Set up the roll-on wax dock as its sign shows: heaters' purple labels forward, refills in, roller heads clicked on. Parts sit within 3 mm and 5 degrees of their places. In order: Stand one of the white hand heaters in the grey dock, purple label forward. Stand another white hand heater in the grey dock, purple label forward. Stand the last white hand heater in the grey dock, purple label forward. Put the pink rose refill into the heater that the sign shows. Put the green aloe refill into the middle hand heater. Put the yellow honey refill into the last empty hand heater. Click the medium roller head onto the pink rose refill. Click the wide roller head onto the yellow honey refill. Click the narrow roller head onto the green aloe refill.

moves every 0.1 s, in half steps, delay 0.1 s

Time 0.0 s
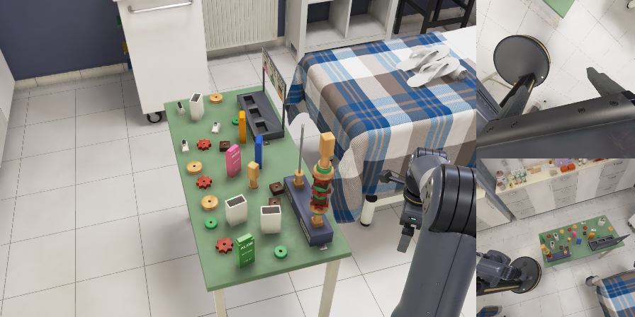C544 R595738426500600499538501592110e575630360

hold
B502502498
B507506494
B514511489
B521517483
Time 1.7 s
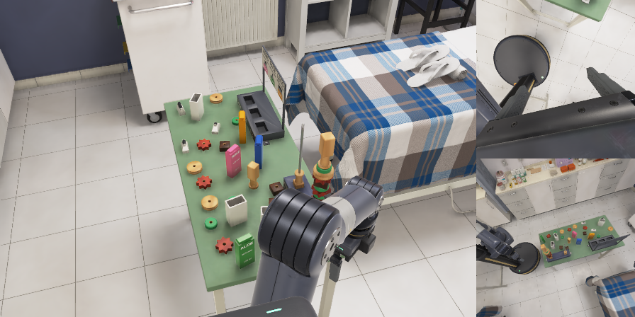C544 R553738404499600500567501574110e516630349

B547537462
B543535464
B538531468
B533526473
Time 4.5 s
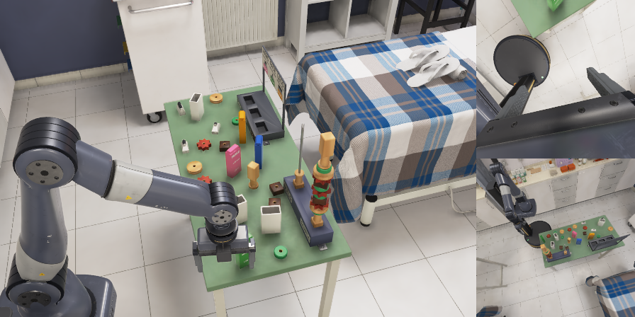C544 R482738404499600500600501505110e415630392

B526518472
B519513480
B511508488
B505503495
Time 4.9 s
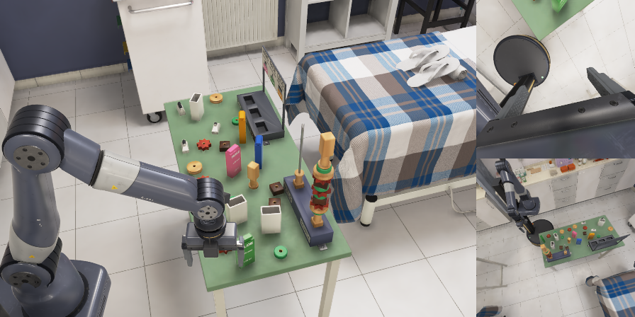C544 R477738407499600500600501497110e409630401

B505502496
B511505493
B520510487
B528513481
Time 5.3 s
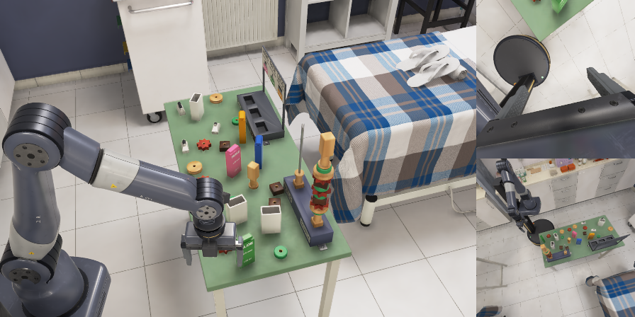C544 R476738407499600500600501496110e407630403

B534516476
B541518471
B547521467
B553523464
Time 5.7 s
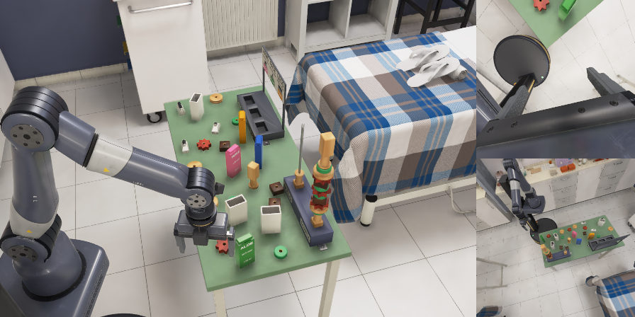C544 R471738415499600500599501489110e403630416

B557525461
B560526458
B562527456
B564528455
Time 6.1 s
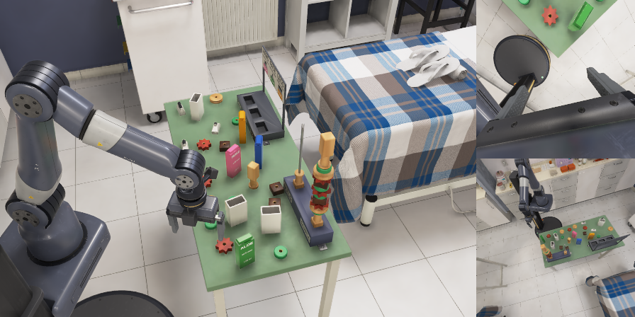C544 R464738430499600500597501476110e397630437

B564528456
B564528456
B563527456
B560526458
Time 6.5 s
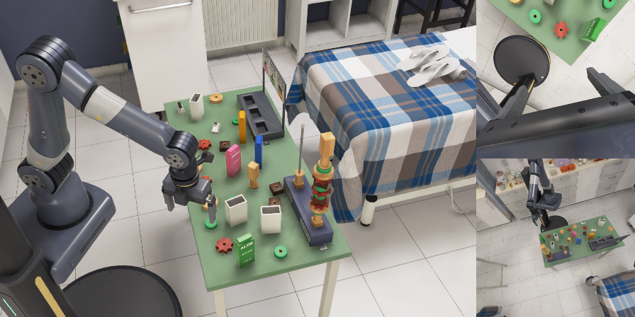C544 R459738447499600500593501463110e394630462

B556525461
B553524463
B548521467
B542518471
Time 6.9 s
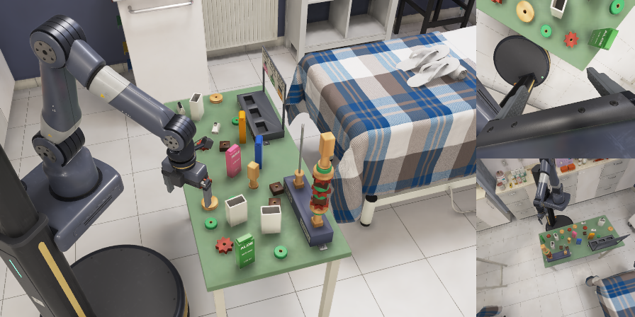C544 R457738461500600500588501452110e393630485

B534516475
B527513480
B521510486
B513506492
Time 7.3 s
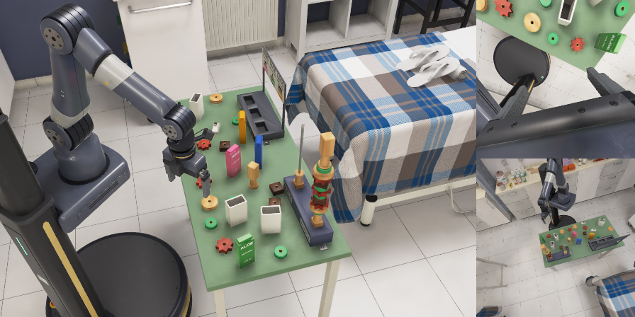C544 R456738470500600500584501446110e395630499

hold
hold
hold
hold
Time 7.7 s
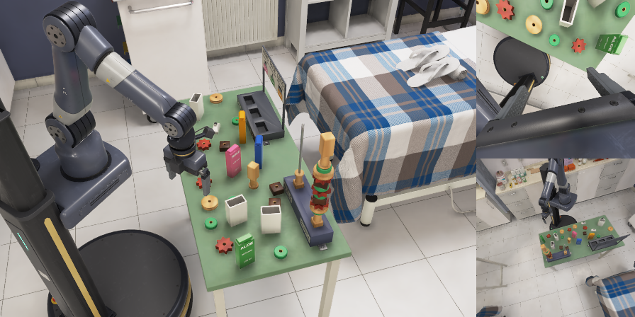C544 R456738471500600500584501445110e395630502

hold
hold
R502500504
R507498513498502500500
R512498519496506502500
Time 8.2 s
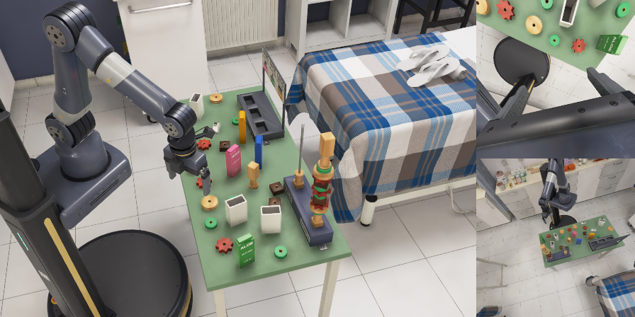C544 R457738471499600501584501445110e395630502

R518498528496508502500
R523498536496510500500
R526496544494512500500
R530496553492512499500
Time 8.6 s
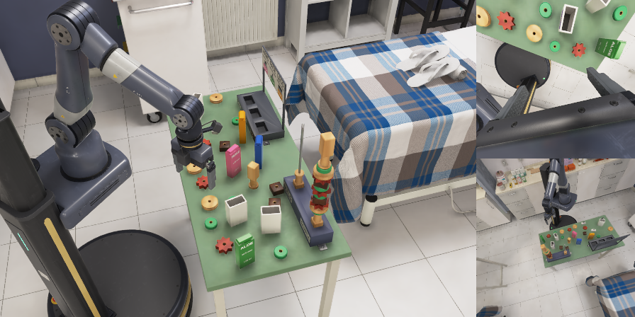C544 R461738478499600497580499440110e397630505

R531496561492514499500
R533494569490516497500
R534494577490518495500
R535494587491520493500
